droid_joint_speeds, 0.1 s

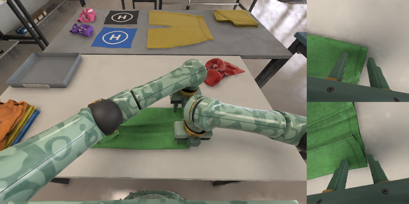R joints 58 37 -76 130 101 -125 130, 331 -122 28, 1 0 -100, 0 -100 0, 40. L joints 66 -17 -65 58 86 -122 -74, 473 -121 29, -1 0 -100, 1 -100 0, 40. Torso joints 291. Base. Head 0 54. Camera 158 0 516, 59 0 -81, 0 -100 0

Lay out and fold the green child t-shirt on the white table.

[-0.02, 0.00, 0.00, -0.01, -0.03, 0.01, -0.02, 0.64, -0.02, 0.02, 0.01, 0.01, -0.01, 0.04, -0.08, 0.64, 0.000, 0.000, 0.000, 0.00, 0.00, 0.00]
